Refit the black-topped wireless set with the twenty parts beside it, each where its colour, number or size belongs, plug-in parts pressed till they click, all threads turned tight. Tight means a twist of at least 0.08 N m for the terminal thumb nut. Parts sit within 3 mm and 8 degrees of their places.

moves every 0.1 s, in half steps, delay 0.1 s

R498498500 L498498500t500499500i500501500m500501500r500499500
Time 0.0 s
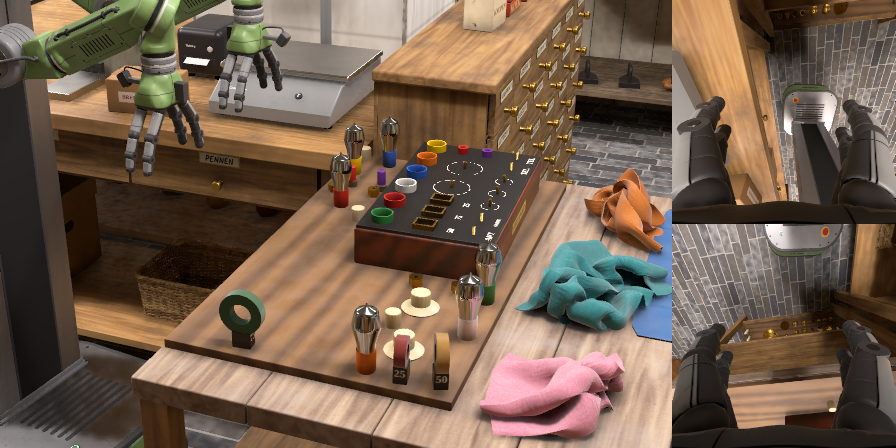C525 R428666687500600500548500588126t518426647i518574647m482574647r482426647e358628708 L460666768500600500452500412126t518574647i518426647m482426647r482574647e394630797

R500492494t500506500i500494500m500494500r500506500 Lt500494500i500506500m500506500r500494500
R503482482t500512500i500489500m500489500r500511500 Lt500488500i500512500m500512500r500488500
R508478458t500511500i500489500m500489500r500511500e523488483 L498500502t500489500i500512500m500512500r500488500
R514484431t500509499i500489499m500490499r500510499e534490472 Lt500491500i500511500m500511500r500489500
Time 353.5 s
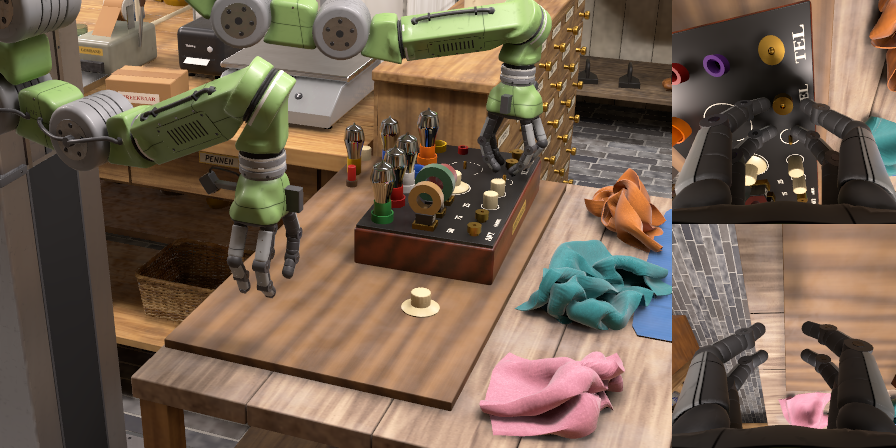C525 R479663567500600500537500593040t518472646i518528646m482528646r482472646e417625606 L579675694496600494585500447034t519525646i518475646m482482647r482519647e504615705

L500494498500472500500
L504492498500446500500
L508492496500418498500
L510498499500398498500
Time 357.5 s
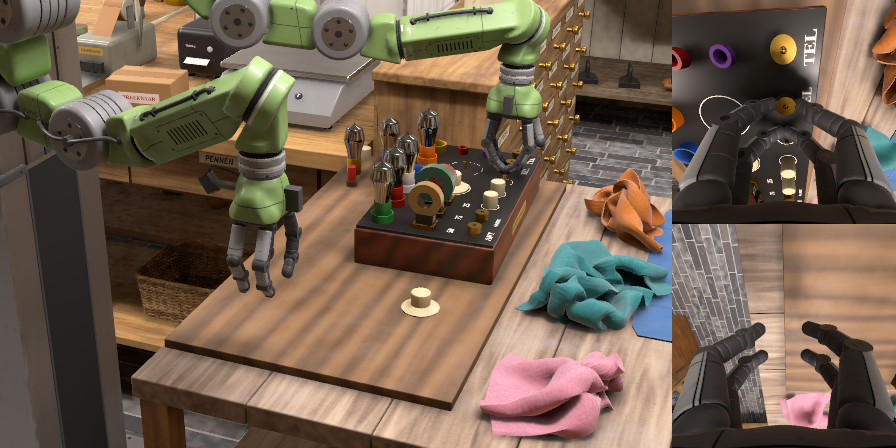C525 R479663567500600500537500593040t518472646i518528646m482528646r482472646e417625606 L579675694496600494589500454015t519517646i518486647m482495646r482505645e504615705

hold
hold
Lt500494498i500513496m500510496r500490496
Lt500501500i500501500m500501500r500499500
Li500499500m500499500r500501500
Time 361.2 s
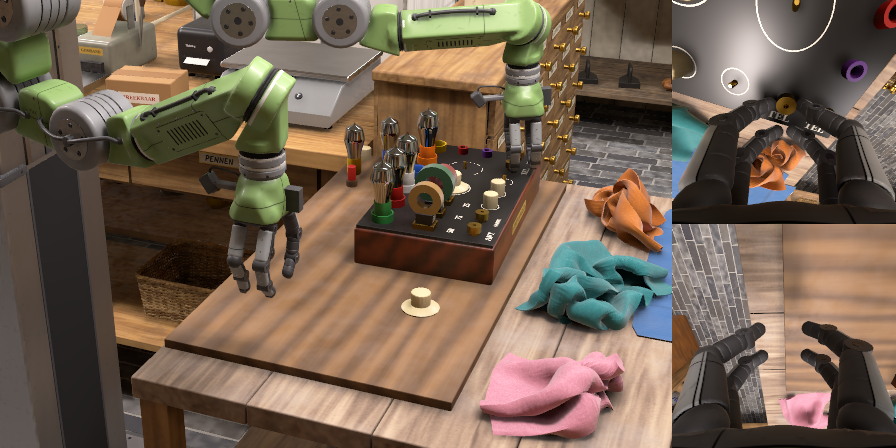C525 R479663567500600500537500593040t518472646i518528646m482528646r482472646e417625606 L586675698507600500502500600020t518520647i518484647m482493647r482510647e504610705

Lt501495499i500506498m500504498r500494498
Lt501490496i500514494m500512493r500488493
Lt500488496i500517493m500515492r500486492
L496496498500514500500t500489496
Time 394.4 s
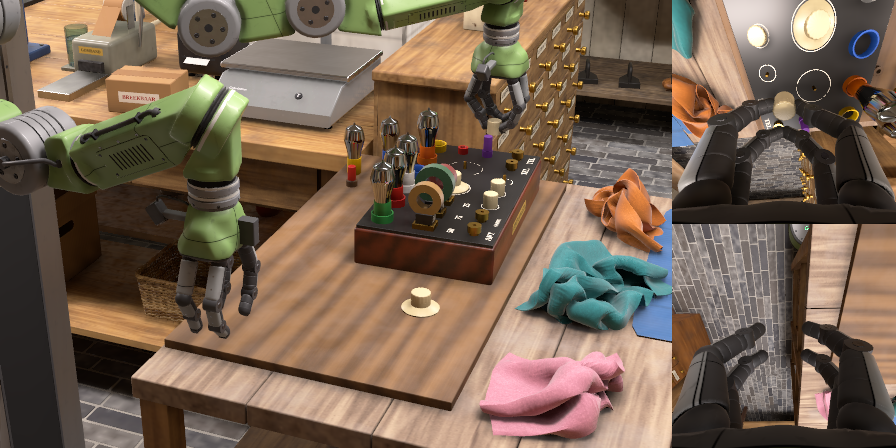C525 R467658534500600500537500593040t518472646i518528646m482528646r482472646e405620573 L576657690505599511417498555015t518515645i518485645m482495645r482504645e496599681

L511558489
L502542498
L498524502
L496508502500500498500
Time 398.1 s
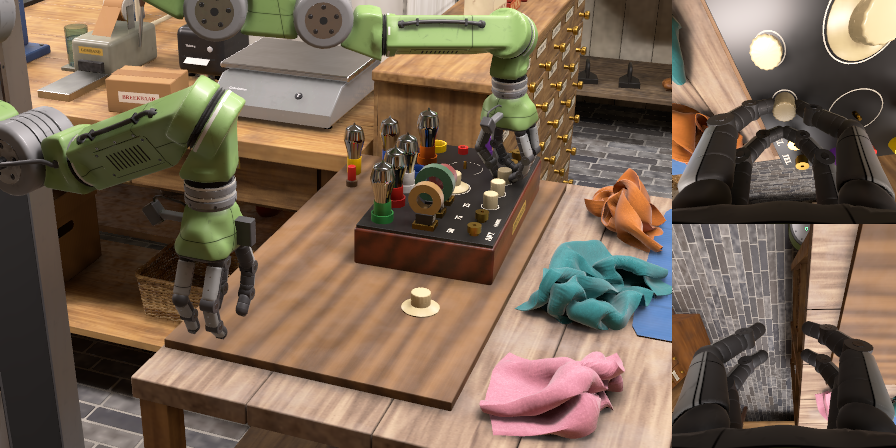C525 R467658534500600500537500593040t518472646i518528646m482528646r482472646e405620573 L579675687508599509420501560014t518515644i518485644m482495645r482504645e498603681

L496490500
L496490500
hold
hold
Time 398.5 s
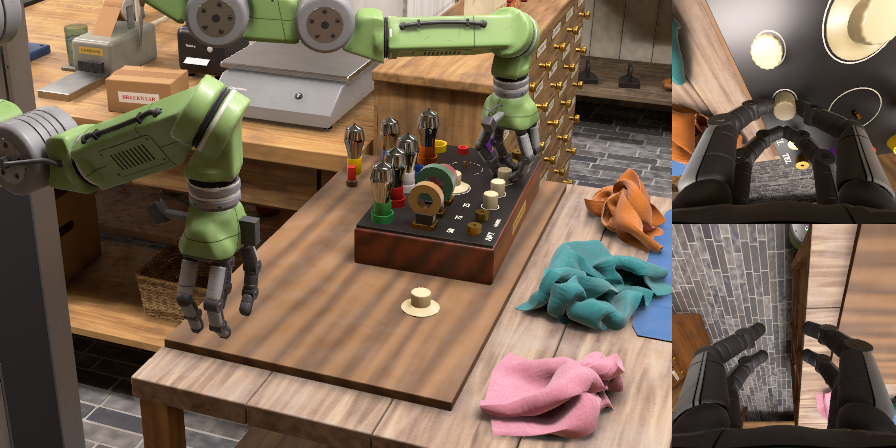C525 R467658534500600500537500593040t518472646i518528646m482528646r482472646e405620573 L579675687507599509420500560015t518516644i518485645m482495645r482504645e497605680

hold
hold
Lt500480491i500529486m500528483r500472482
Lt500499500i500501500m500501500r500499500
Lt500501500i500499500m500499500r500501500
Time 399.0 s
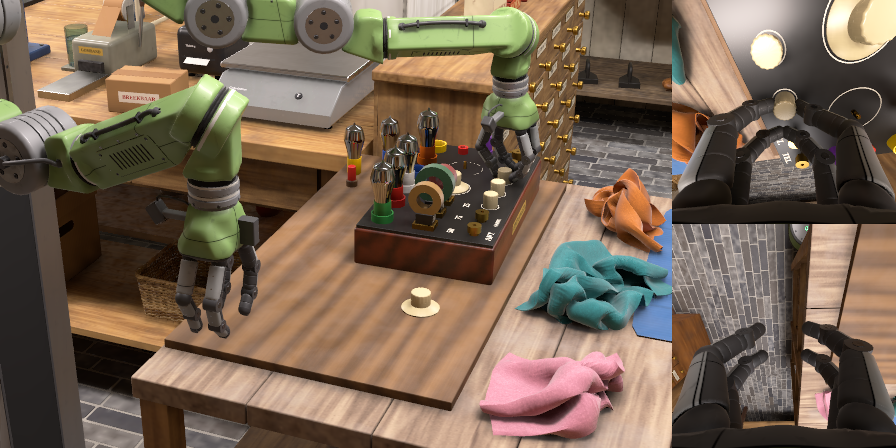C525 R467658534500600500537500593040t518472646i518528646m482528646r482472646e405620573 L579674687508599510420500560016t518517645i518484646m482494646r482505646e497605680

Lt500501499
Lt500501499i500499499m500499499r500501499
Lt500501499i500499499m500499499r500501499
Lt500507500i500493500m500489500r500510500
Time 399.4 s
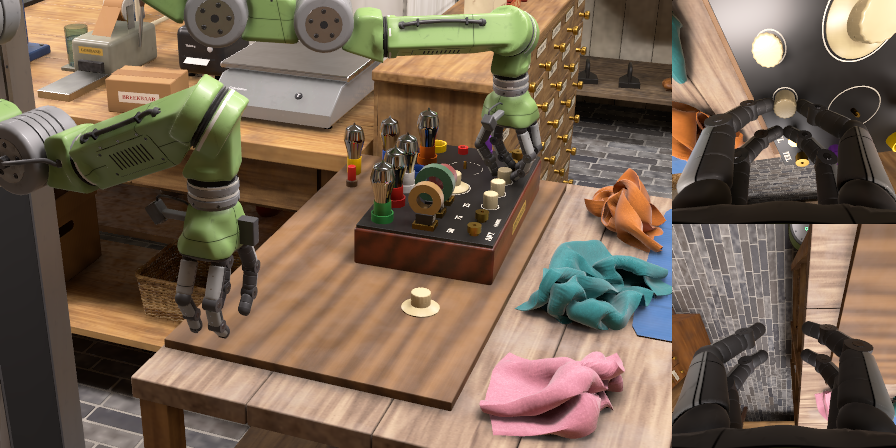C525 R467658534500600500537500593040t518472646i518528646m482528646r482472646e405620573 L579674688508599510420500560022t518520645i518482645m482492645r482507646e497604680

L494498500t500510501i500491501m500485501r500516501
Lt500507502i500494501r500515501
Lt501502502i500499501m500492501
L496488500t501497500
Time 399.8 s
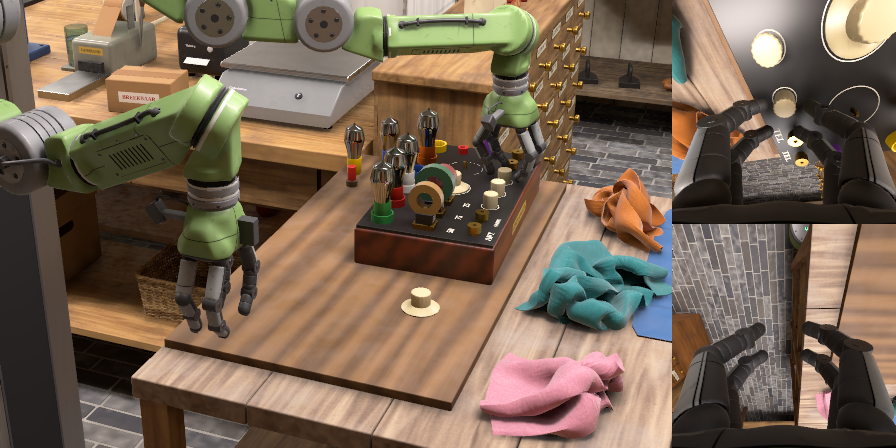C525 R467658534500600500537500593040t518472646i518528646m482528646r482472646e405620573 L579674688507599510420500560038t518528646i518475646m482478646r482522647e497604680

L496468500t500496500r500502500
L492446492t500501500i500497500m500495500r500505500
L483432479e491490489
L472426458e485496479
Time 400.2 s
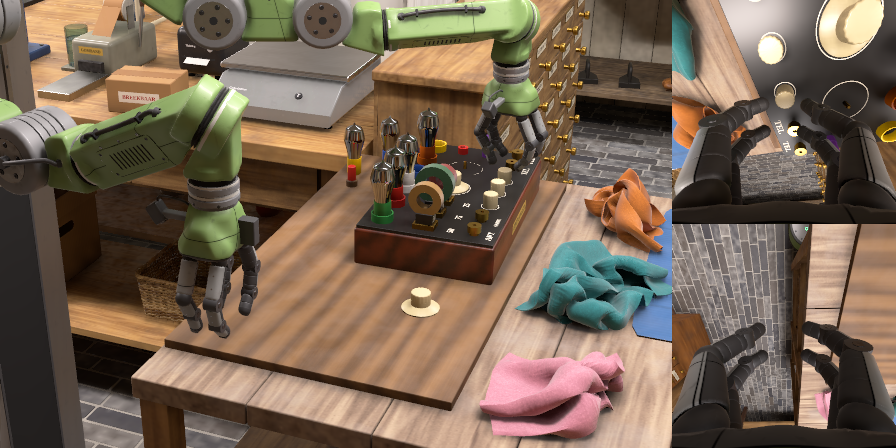C525 R467658535500600500537500593040t518472646i518528646m482528646r482472646e405620573 L578667687508599510420500560036t518526646i518474647m482475647r482525647e496603680

L460430432500500502500
L449442409498500502500
L440458390
L437470382498500504500
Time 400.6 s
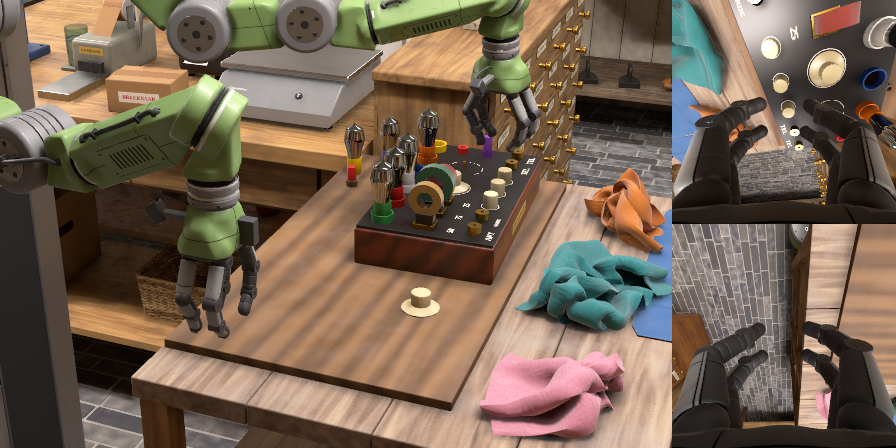C525 R467658534500600500537500593040t518472646i518528646m482528646r482472646e405620573 L569653669508599509420501560040t518528647i518472647m482472646r482528647e488603672

L435482380
L433490380498500504500
L433498378
L433504380498500504500
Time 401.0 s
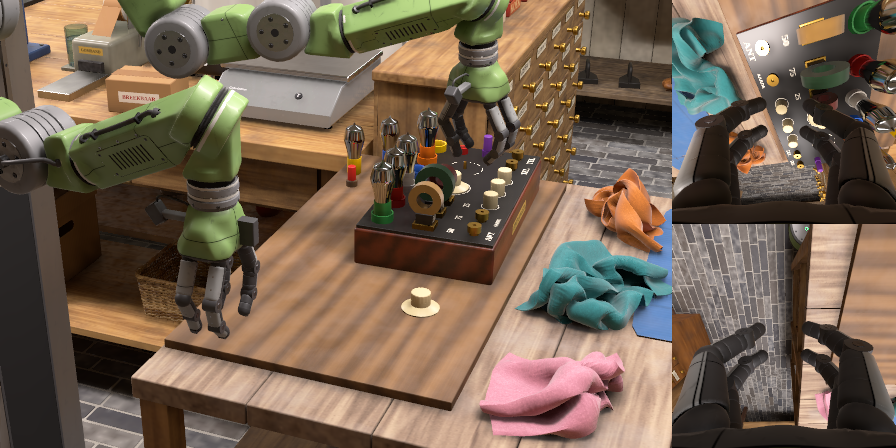C525 R467658534500600500537500593040t518472646i518528646m482528646r482472646e405619573 L556650644506599508420500560040t519528647i518472647m482472646r482528647e479603661

L435516380496500504500
L439530386e473518452
L440548392
L447566407498500502500
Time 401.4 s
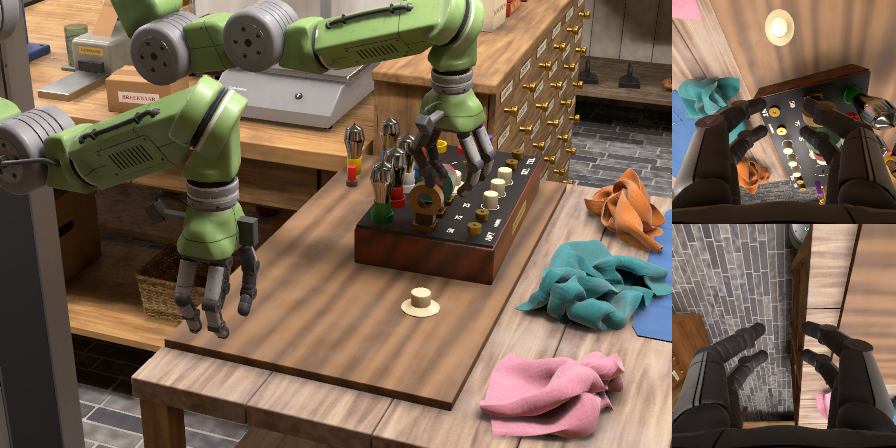C525 R467658534500600500537500593040t518472646i518528646m482528646r482472646e405620573 L545655623505600507420500560040t519528647i518472647m482472646r482528647e474604654

L460580426
L471590448
L482590471
L489576487
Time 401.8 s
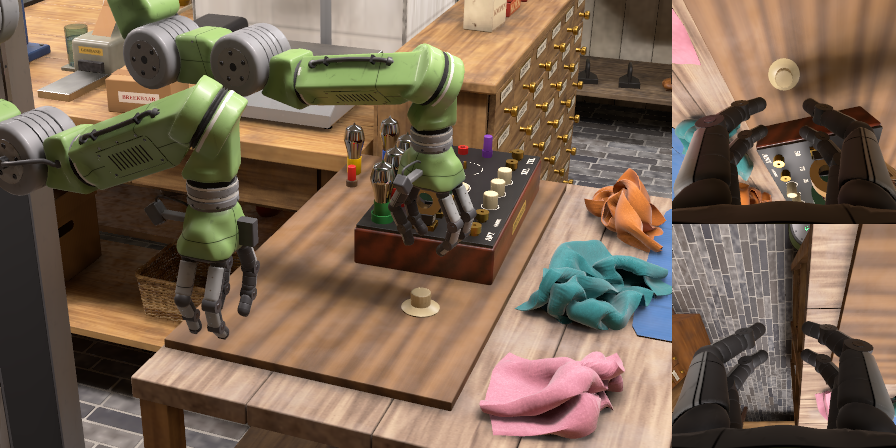C525 R467658534500600500537500593040t518472646i518528646m482528646r482472646e405620573 L537674608504600507420499560040t519528647i518472647m482472646r482528647e470614646

L496556498
L498532500498500500500
L498514502
hold
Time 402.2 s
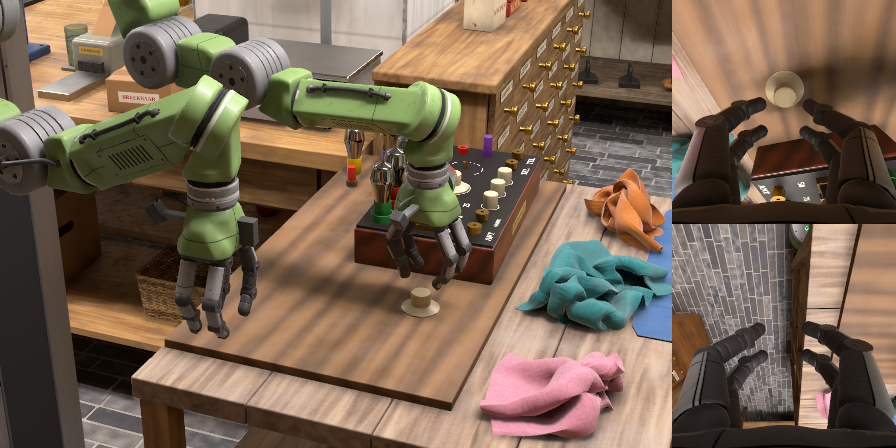C525 R467658534500600500537500593040t518472646i518528646m482528646r482472646e405620573 L537682607504600506420499560040t519528647i518472647m482472646r482528647e469618646

hold
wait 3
L500498504
L502498504
hold
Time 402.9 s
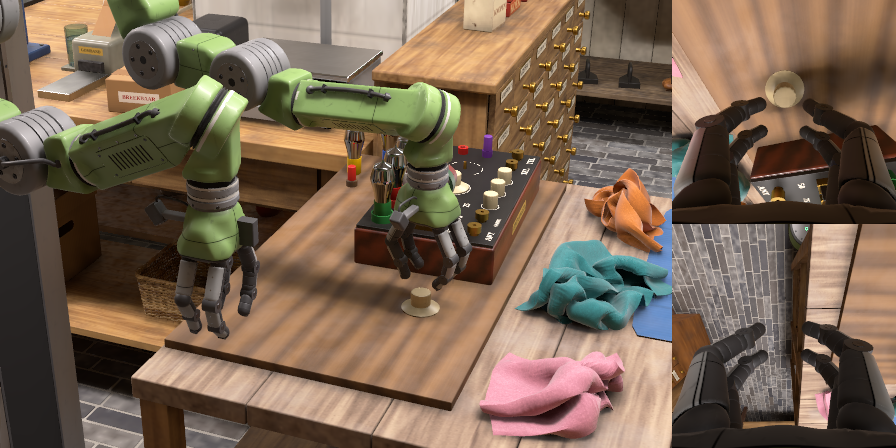C525 R467658534500600500537500593040t518472646i518528646m482528646r482472646e405620573 L537682608504600506420500560040t518528647i518472647m482472646r482528647e469618646

hold
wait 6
L496504502
L496512502
L496520502
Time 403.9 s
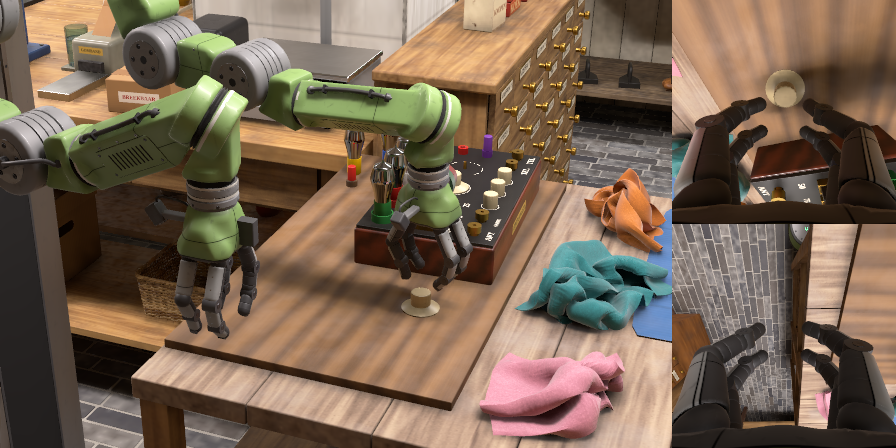C525 R467658534500600500537500593040t518472646i518528646m482528646r482472646e405620573 L537684608504600506420500560040t519528647i518472647m482472646r482528647e469618646

L498524504
L498524502
L498520502
L498516502
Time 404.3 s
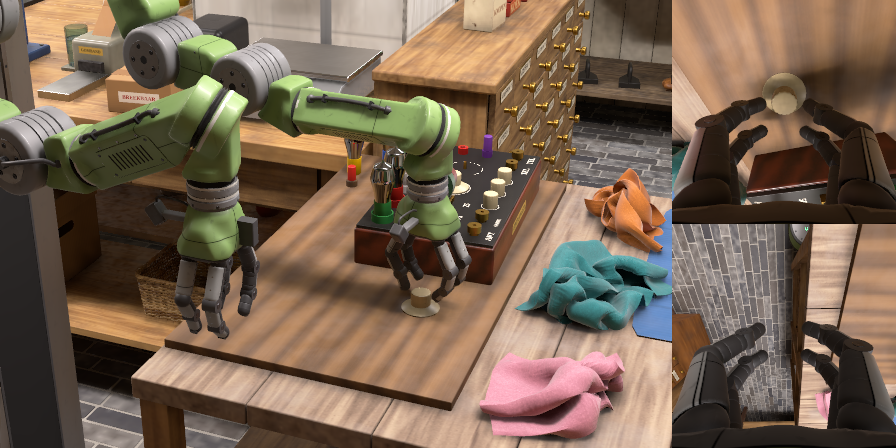C525 R467658534500600500537500593040t518472646i518528646m482528646r482472646e405620573 L537689608504600506420500560040t519528647i518472647m482472646r482528647e470620646

L498510502t500497500i500503500m500503500r500497500
Lt500495500i500505500m500505500r500495500
Lt500495500r500495500
Lt500495500i500505500m500505500r500495500
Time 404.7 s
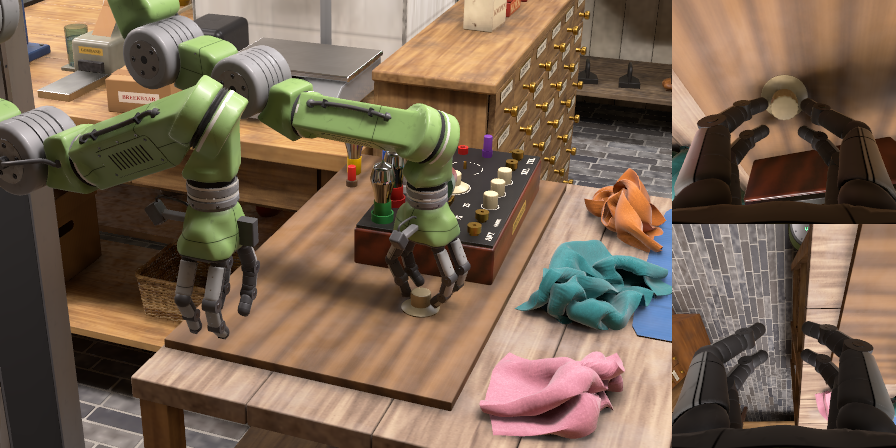C525 R467658534500600500537500593040t518472646i518528646m482528646r482472646e405620573 L537690608504600506420500560032t518524647i518476646m482476646r482524647e470621646

Lt500495500i500505500m500505500r500495500
Lt500495500i500505500m500505500r500495500
Lt500500499i500499500m500505500r500495500
Lt500501500i500500499m500505500r500495500
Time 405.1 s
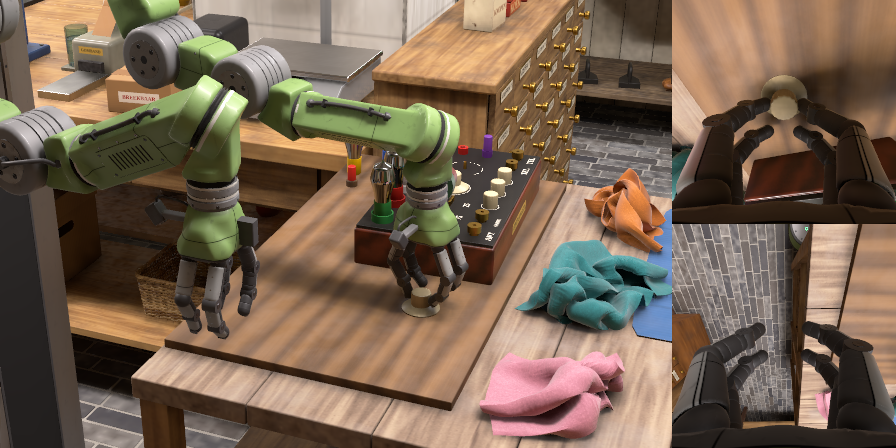C525 R467658534500600500537500593040t518472646i518528646m482528646r482472646e405620573 L537690608504600506420500560027t518521647i518478647m482481646r482518647e470621646

L498500502m500505500r500495500
Lm500505500r500495500
Li500499500m500505500r500495500
Lm500505500r500495500
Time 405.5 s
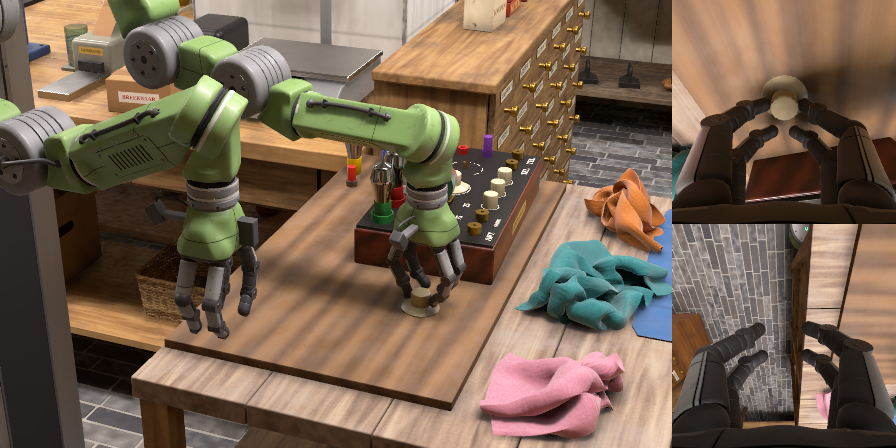C525 R467658534500600500537500593040t518472646i518528646m482528646r482472646e405620573 L537690608504600506420500560028t518522647i518478646m482487647r482513647e470621646

Lm500505500r500495500
Lm500505500r500495500
Lm500505500r500495500
Lt500498499i500501500m500501499r500498499
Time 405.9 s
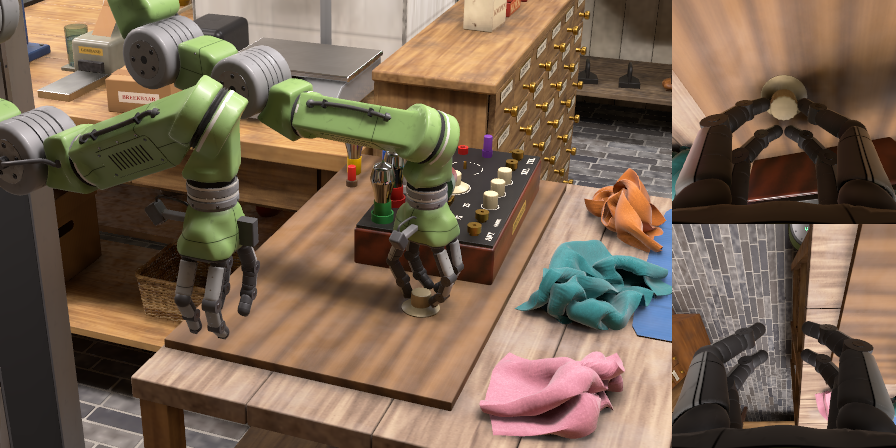C525 R467658534500600500537500593040t518472646i518528646m482528646r482472646e405620573 L537690608504600506420500560029t518522647i518477646m482492647r482508647e470621646

Lt500482494i500523492m500521488r500478488
Lt500497500i500501501m500503500r500497500
Lt500492497i500512496m500513494r500487494
Lt500477489i500534483m500532479r500468478
Lt500464477i500550465m500546458r500454457
Lt500463476i500551462m500547455r500453454
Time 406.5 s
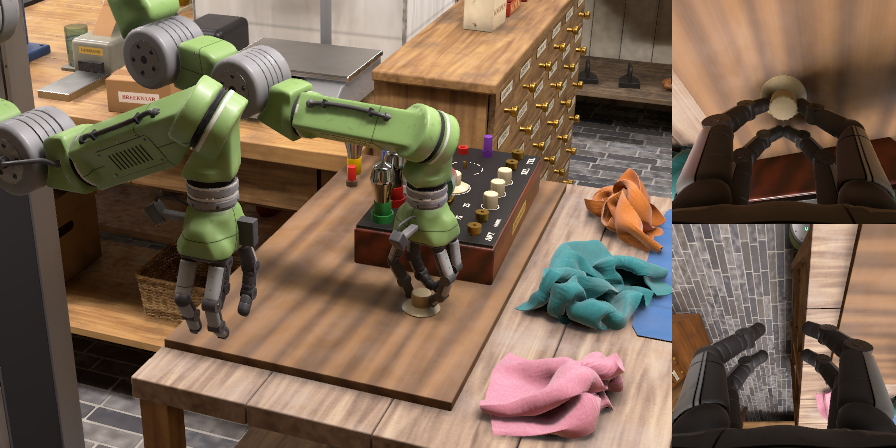C525 R467658534500600500537500593040t518472646i518528646m482528646r482472646e405620573 L537690608504600506420500560023t518518646i518479646m482495646r482505646e469621646

L498494502t500463476r500453455
L498478502t500464477i500552462r500453456
L498456504
L500426508
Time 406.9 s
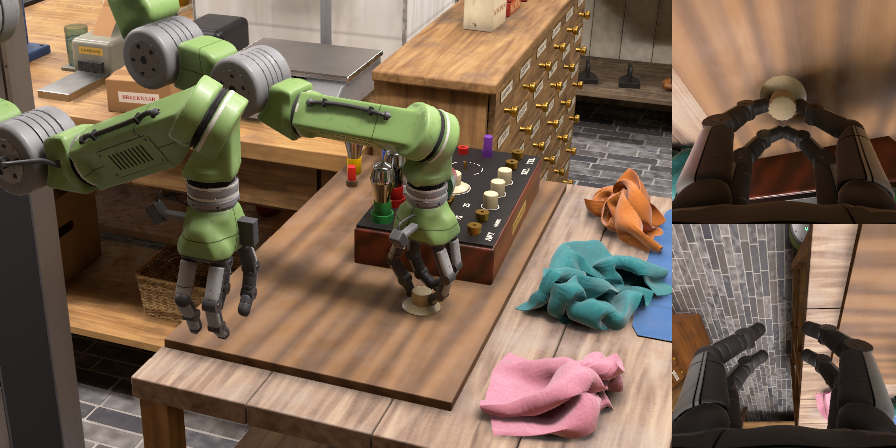C525 R467658534500600500537500593040t518472646i518528646m482528646r482472646e405620573 L537688608504600506420500560022t519517645i518479646m482495645r482504645e469619646

L501402514500502500500
L506386528500506500500e505460510
L511378545500508500500
L518384565500510500500
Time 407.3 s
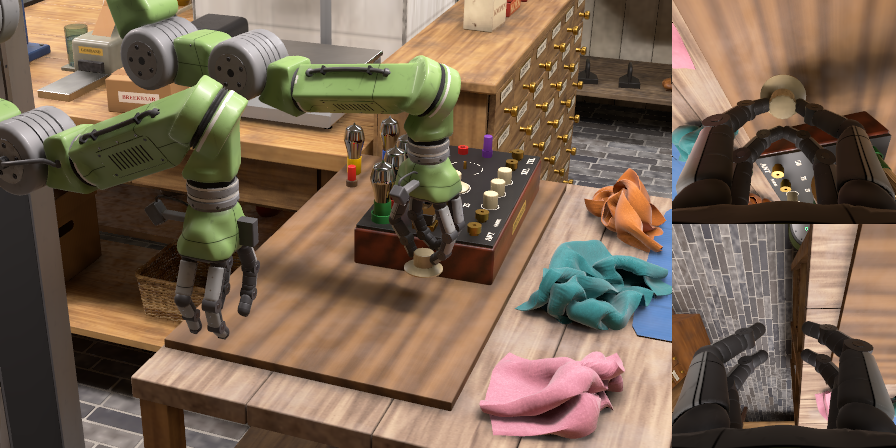C525 R467658534500600500537500593040t518472646i518528646m482528646r482472646e405620573 L538668612505600505421501562021t519517645i518479646m482495645r482504645e469612649

L523398583500512502500
L528420604502516502500
L531436616502518502500
L535458626502520500500
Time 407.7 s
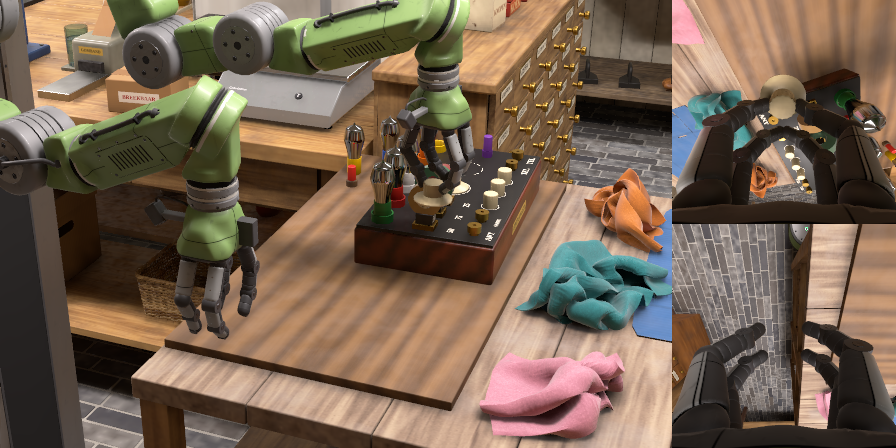C525 R467658534500600500537500593040t518472646i518528646m482528646r482472646e405620573 L542650626505600505427501568021t519517645i518479646m482495645r482504645e471605655

L537472628500520500500
L536490630500520500500e525508554
Re504500498 L536498630502520500500e529514554
L535508628502520500500e531516554
